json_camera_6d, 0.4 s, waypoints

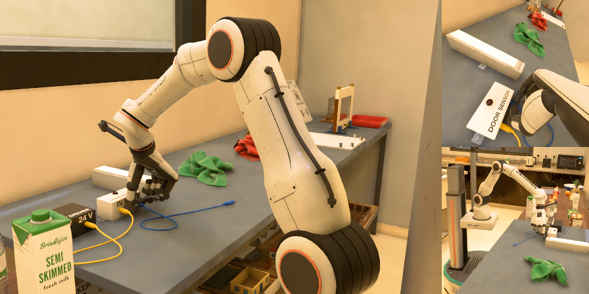R -228 169 1170, -29 94 17, 52 1 85, 0, tips 26 53 155, 26 78 156, 9 64 89, -14 61 80, -32 59 72. Base. Camera 456, 2 -97 -23
{"arm": {"position": [-0.228, 0.169, 1.170], "rotation": [-0.801, -0.336, 0.496, 0.524, 0.011, 0.852], "gripper": 0.000, "thumb": [0.026, 0.053, 0.155], "index": [0.026, 0.078, 0.156], "middle": [0.009, 0.064, 0.089], "ring": [-0.014, 0.061, 0.080], "little": [-0.032, 0.059, 0.072]}, "base": [0.000, 0.000, 0.000]}

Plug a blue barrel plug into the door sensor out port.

{"arm": {"position": [-0.229, 0.170, 1.171], "rotation": [-0.800, -0.336, 0.497, 0.524, 0.011, 0.852], "gripper": 0.000, "thumb": [0.026, 0.054, 0.155], "index": [0.026, 0.077, 0.156], "middle": [0.009, 0.064, 0.090], "ring": [-0.014, 0.061, 0.079], "little": [-0.031, 0.060, 0.073]}, "base": [0.000, 0.000, 0.000]}
